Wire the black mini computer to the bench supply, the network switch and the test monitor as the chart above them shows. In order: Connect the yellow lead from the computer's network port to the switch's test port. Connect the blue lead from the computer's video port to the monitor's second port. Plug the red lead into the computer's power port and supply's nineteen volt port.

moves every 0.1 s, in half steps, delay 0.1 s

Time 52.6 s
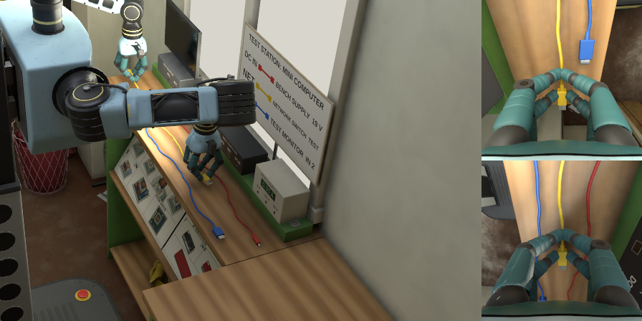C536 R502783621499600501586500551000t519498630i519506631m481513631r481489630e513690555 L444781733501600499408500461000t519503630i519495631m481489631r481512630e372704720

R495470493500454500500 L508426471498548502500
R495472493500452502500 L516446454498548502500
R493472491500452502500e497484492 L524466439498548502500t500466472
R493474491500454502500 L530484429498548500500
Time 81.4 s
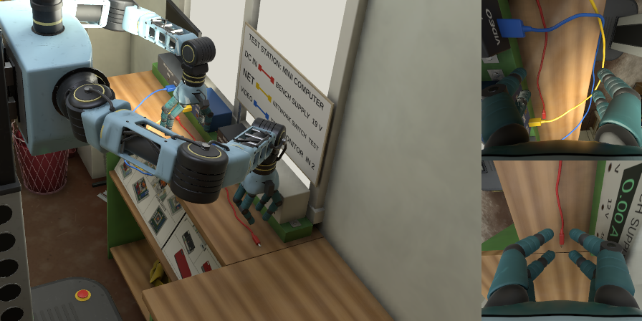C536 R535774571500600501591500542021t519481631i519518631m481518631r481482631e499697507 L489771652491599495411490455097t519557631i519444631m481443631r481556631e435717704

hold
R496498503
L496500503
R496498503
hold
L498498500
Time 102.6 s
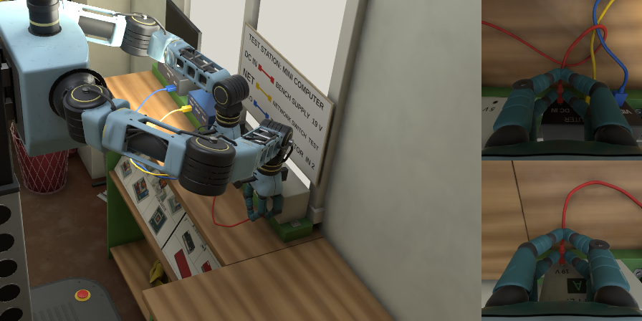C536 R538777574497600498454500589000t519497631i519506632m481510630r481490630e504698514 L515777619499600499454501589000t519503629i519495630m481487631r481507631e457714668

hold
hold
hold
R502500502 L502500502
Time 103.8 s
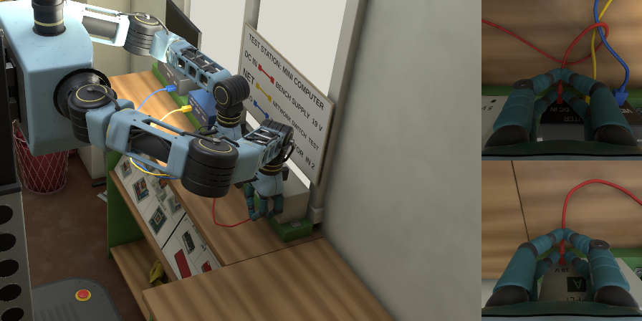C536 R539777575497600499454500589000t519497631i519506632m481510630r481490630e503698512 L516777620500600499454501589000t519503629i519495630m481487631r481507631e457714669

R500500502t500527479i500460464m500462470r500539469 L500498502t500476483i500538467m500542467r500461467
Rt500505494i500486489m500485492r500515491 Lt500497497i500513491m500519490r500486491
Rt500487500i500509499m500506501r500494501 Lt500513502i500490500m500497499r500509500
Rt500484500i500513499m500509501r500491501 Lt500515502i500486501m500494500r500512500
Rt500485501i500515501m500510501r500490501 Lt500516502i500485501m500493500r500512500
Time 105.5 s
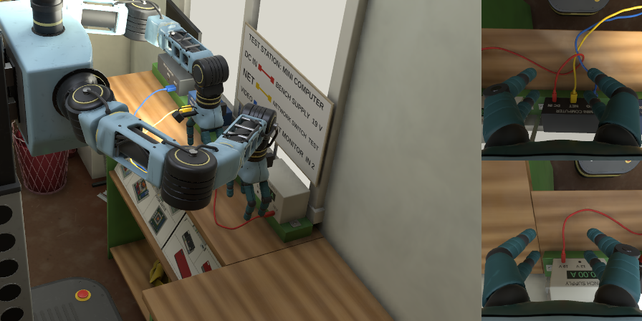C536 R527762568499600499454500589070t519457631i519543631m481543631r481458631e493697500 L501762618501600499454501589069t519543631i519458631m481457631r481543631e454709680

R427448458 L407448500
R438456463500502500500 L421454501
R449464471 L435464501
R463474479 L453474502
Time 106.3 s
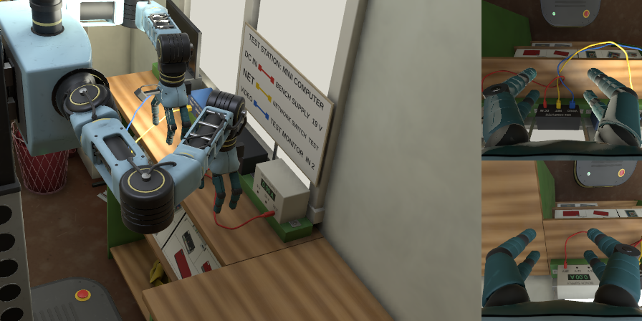C536 R511750558500600500455500589070t519457631i519543631m481543631r481458631e478700489 L480750618500600500455500589070t519543631i519457631m481457631r481543631e451706688

hold
hold
hold
hold
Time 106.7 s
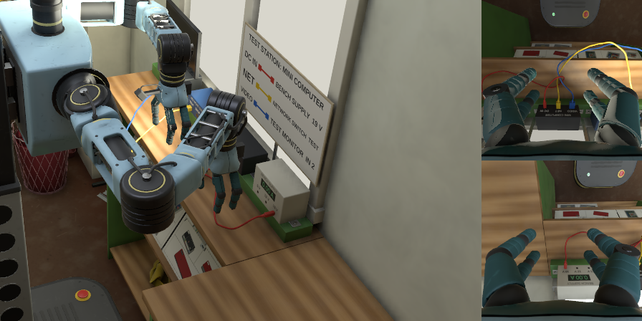C536 R511750558500600500455500589070t519457631i519543631m481543631r481458631e478700489 L480750618500600500455500589070t519543631i519457631m481457631r481543631e451705688

hold
hold
hold
hold
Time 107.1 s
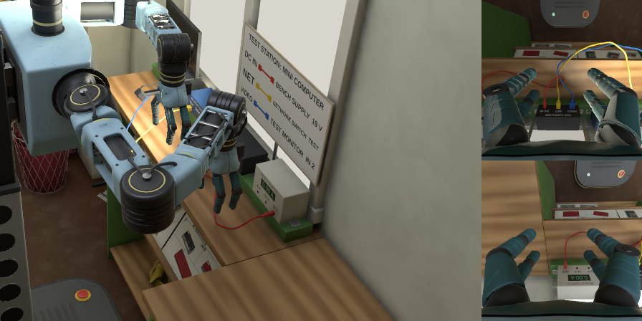C536 R511750558500600500455500589070t519457631i519543631m481543631r481458631e478700489 L480750618500600500455500589070t519543631i519457631m481457631r481543631e451706688

done
